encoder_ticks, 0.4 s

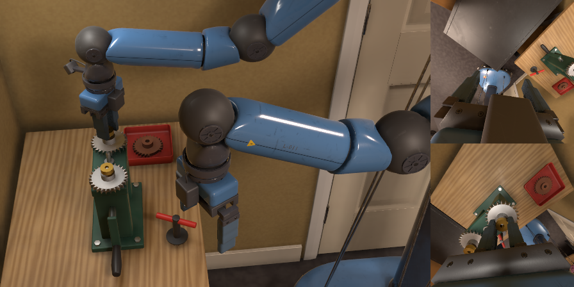R joints 28 41 58 0 -98 -146, 595 -491 240, 0 0 -100, -89 -46 0, 25. L joints -25 53 62 0 -115 25, 636 -46 390, 0 0 -100, 0 -100 0, 94. Torso joints 802. Base. Camera 987 454 1142, -43 -59 -69, -81 58 1
2369,2511,2704,2051,929,388,25,1761,2647,2753,2048,744,2335,94,802,0,0,2048

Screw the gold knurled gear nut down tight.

2369,2508,2710,2051,926,494,0,1761,2646,2755,2048,743,2335,94,802,0,0,2048
